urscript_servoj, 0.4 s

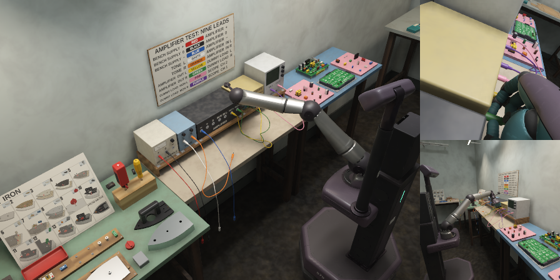R joints -21 50 15 36 -58 102 121, 685 133 904, 30 -13 -94, -5 -99 12, 0, tips 14 38 104, 19 56 108, 7 45 63, -10 43 56, -22 42 51. Torso joints 416. Base. Camera -496 1310 2113, 60 -46 -65, -65 -76 -6
servoj([-0.3695, 0.8785, 0.2603, 0.6320, -1.0173, 1.7864, 2.1040])
rq_move(255)
set_thumb([0.014, 0.038, 0.104])
set_index([0.019, 0.056, 0.108])
set_middle([0.007, 0.045, 0.063])
set_ring([-0.010, 0.043, 0.056])
set_little([-0.022, 0.042, 0.051])
set_torso([0.416])
set_base([0.000, 0.000, 0.0000])

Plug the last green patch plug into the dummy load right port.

servoj([-0.3727, 0.9043, 0.2563, 0.5872, -1.0222, 1.7880, 2.0792])
set_thumb([0.020, 0.056, 0.093])
set_index([0.023, 0.036, 0.094])
set_ring([-0.010, 0.043, 0.055])
set_little([-0.021, 0.041, 0.051])
